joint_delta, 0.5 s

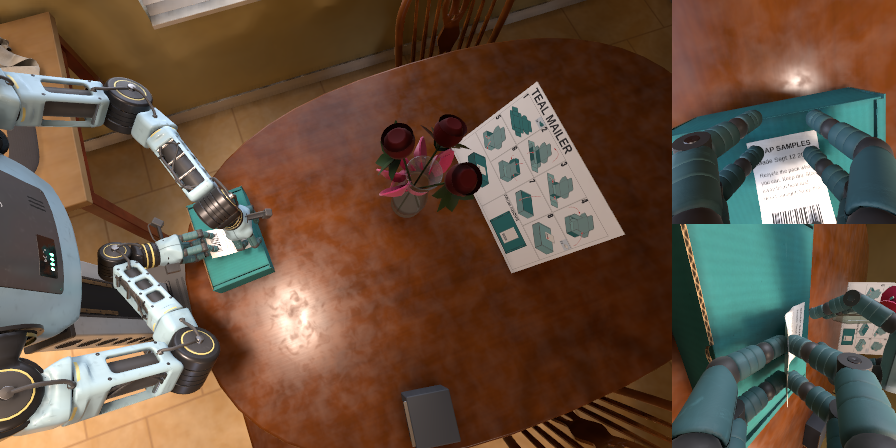R joints 41 11 -121 108 -19 -105 117, 292 2 860, 82 1 -57, 57 0 82, 0, tips 18 -3 129, 19 8 130, -19 8 129, -19 -4 129. L joints 43 16 -78 94 39 -86 152, 397 -1 854, 12 -2 -99, -19 -98 0, 36, tips 19 26 131, 19 -26 131, -19 -27 131, -19 26 132. Torso joints 803. Base. Camera 505 -310 1825, 11 24 -96, 93 -37 1

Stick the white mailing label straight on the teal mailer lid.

R501501501500501502500500t500507497i500480488m500481488r500512495 L486496493476485527493501t500500500i500500500m500500500r500500500 B500500500
